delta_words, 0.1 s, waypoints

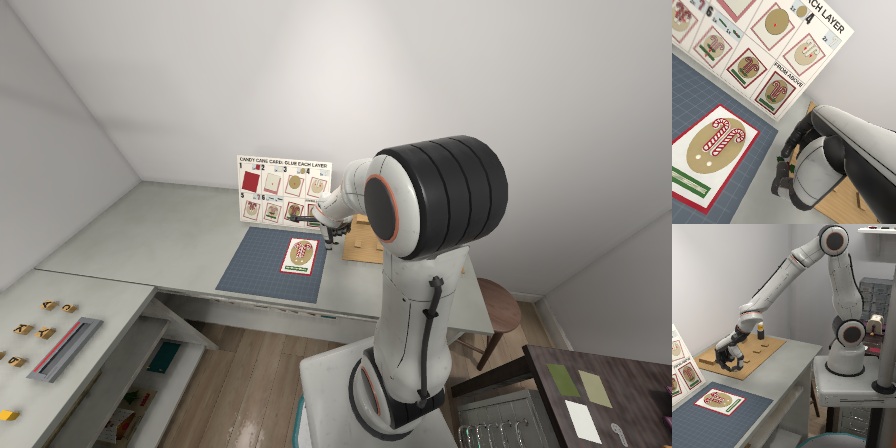R -21 689 553, -1 99 -13, 12 13 98, 1, tips 24 49 155, 26 80 157, 9 63 94, -14 59 84, -31 58 76. Base. Camera 1566, 0 72 69, 100 0 0

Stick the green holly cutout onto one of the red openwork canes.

R left 70 down 10 near 20 tipaway 3t501504499i501496498m500500500r500500500l501500500 B500500500
